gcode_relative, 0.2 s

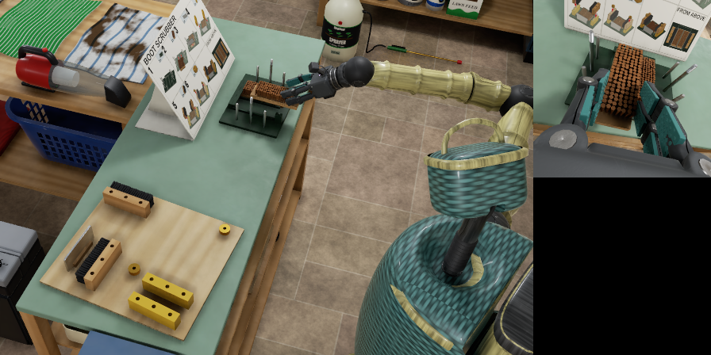R 763 -381 118, 75 29 -59, 36 -93 0, 45. Camera -99 867 1417, 40 -53 -75, -76 -65 5

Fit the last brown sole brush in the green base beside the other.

G91 G1 X-4.6 Y-2.3 Z-13.4 A0.0 B0.0 C0.0 S35.3
